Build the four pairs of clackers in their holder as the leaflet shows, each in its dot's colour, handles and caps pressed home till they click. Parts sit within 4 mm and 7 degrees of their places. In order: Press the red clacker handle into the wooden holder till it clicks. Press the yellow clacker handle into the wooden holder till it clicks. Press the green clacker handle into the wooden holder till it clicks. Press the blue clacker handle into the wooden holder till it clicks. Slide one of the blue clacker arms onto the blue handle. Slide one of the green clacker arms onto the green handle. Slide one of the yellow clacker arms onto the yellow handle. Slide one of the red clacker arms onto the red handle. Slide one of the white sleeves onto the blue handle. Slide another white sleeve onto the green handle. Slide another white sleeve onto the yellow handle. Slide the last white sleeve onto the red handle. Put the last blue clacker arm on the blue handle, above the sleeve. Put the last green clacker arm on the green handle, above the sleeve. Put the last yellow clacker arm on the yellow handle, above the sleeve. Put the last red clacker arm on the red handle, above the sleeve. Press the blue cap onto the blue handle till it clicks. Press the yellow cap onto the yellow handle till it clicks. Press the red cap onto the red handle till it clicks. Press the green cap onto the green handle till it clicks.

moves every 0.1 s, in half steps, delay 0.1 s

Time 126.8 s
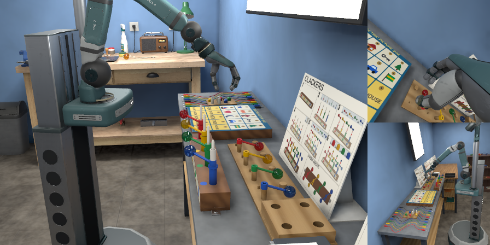C519 R537582589503600496600496498039t515520624i524574625m506574625e432484594

R510522623504476499500
R508522621504476501500
R506524622504478501500
R505524620504478499500
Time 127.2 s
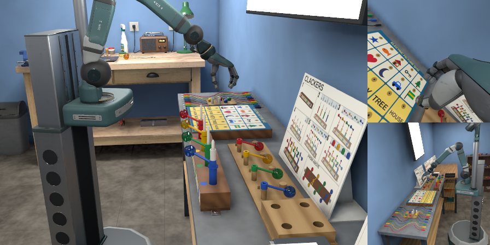C519 R539587613504600498599497515039t515520624i524574625m506574625e437485598

R505524620504478499500
R505526620504480501500
R505528620504480501500
R503528618504480501500
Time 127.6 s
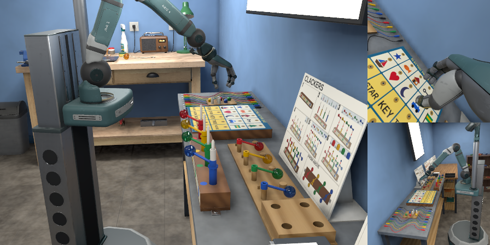C519 R540592637504600500595497531039t515520624i524574625m506574625e444487604

R503530618504482501500
R503532618504482499500
R503532616502482500500
R503534616502482501500
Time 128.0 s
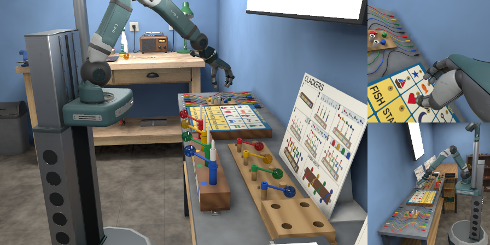C519 R541598661503600502590497543039t515520624i524574625m506574625e453492613

R502536615502484501500
R502538615502484500500
R502538613502484500500
R502540613500484500500
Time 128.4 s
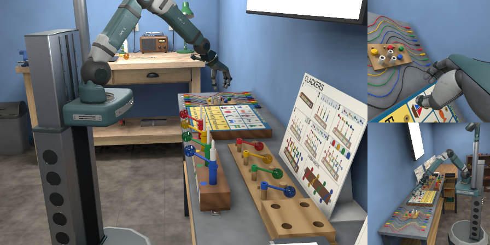C519 R542605685501600502584498554039t515520624i524574625m506574625e460501625

R502542613500484500500
R501544611500486500500
R503544600500486500500
R502542590498488500500
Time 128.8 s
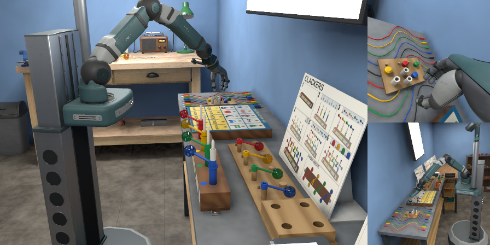C519 R543613708500600501577499564039t515520624i524574625m506574625e466513638

R501532567500490500500
R499520541500494498500
R498510519
R499504506
